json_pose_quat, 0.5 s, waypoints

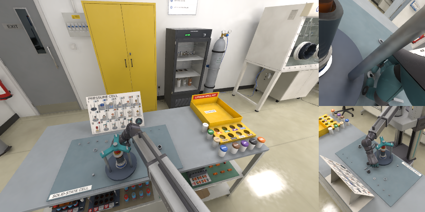R 564 489 7, 0 4 -100, -3 100 4, 0, tips 18 32 104, 19 62 105, 7 33 76, -9 29 69, -17 31 60. Base. Camera 42 177 757, 82 4 -57, 5 -100 0
{"arm": {"position": [0.564, 0.489, 0.007], "rotation": [0.000, -0.013, 1.000, 0.021], "gripper": 0.000, "thumb": [0.018, 0.032, 0.104], "index": [0.019, 0.062, 0.105], "middle": [0.007, 0.033, 0.076], "ring": [-0.009, 0.029, 0.069], "little": [-0.017, 0.031, 0.060]}, "base": [0.000, 0.000, 0.000]}

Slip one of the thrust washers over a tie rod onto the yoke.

{"arm": {"position": [0.564, 0.489, 0.098], "rotation": [0.000, -0.010, 1.000, 0.019], "gripper": 0.001, "thumb": [0.018, 0.034, 0.103], "index": [0.020, 0.058, 0.103], "ring": [-0.009, 0.029, 0.067], "little": [-0.017, 0.031, 0.062]}}
